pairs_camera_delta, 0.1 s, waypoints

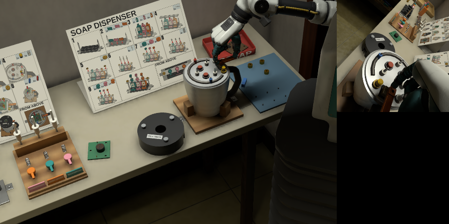R 184 -173 1806, 6 71 70, -91 33 -25, 33, tips 14 13 124, 15 76 125, 7 45 62, -10 43 56, -22 42 51. Base. Camera 2150, -7 -71 -70

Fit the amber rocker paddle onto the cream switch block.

position x=+0 y=+2 z=+1 rotation rx=-0.1 ry=-0.6 rz=-0.4 grip=-16 thumb thumb_x=+3 thumb_y=+19 thumb_z=-3 index index_x=+2 index_y=-18 index_z=-3 middle middle_x=+0 middle_y=+0 middle_z=+0 ring ring_x=+0 ring_y=-1 ring_z=+1 little little_x=+1 little_y=-1 little_z=+1 | base forward=+1 left=+0 turn_left=+0.0
